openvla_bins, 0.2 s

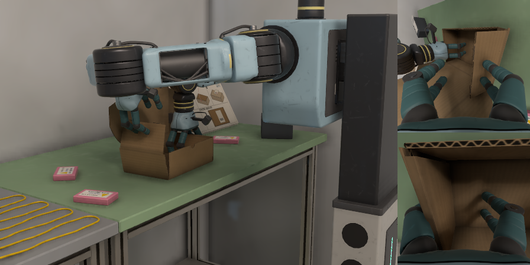R -39 65 1650, 4 97 25, -53 23 -82, 62, tips 18 -39 131, 19 39 131, -19 41 131, -19 -39 131. L -138 -41 1463, 38 56 74, -36 82 -43, 66, tips 18 41 131, 19 -41 131, -19 -41 131, -19 41 131. Base. Camera 417, 0 -98 -20

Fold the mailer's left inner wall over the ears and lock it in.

128 128 128 128 128 128 140 128 125 128 128 132 128 128 131 128 128 127 128 121 133 117 128 128 130 105 129 118 128 128 137 128 128 138 128 128 119 128 128 128 128
